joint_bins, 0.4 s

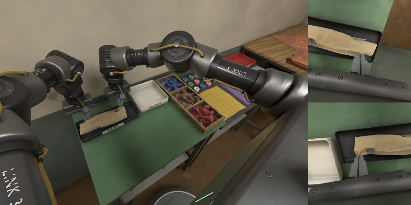R joints 98 -16 -126 42 -67 32 150, 635 7 77, 3 -1 -100, -5 100 -1, 2. L joints 98 10 -117 61 -71 19 136, 645 176 76, 0 0 -100, 10 99 0, 2. Torso joints 752. Base. Camera 161 175 615, 52 -43 -74, -60 -80 5

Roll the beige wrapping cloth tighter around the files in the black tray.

135 145 145 157 124 112 135 10 130 127 133 136 124 125 136 7 128 128 128 128
